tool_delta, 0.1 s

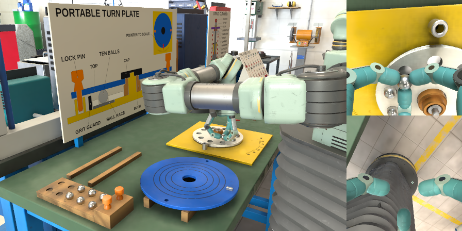R 594 256 1085, 0 100 0, 90 0 -44, 40, tips 0 -28 133, 24 14 133, -24 13 133. L 171 388 938, 0 100 0, -100 0 6, 14, tips 0 16 132, 13 -7 132, -13 -7 132. Base. Camera 424, 0 31 95, 100 -1 0

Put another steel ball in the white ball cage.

R499500500500500500499t500499499i500500500m500500500 L499500511500500500498t500500500i500501500m500501499 B500500500
